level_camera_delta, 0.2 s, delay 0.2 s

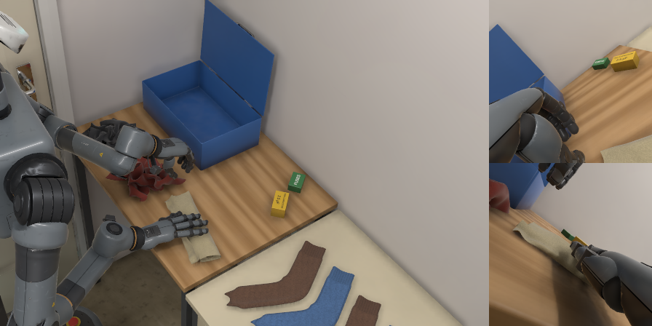R -96 1472 1158, 40 89 21, 82 -46 35, 28, tips 57 103 74, 33 143 96, 6 153 101, -22 145 96. L -89 1334 1304, 14 99 10, -77 17 -62, 22, tips 17 -27 124, 25 -66 124, 6 -66 124, -14 -66 121. Base. Camera 2242, 5 70 71, 100 -7 0

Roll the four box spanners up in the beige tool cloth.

R500504499500500501499t500500500i499499501m500500500r500499500 L500500500500500500501t500500500i500499500m500500500r500500501 B500500500
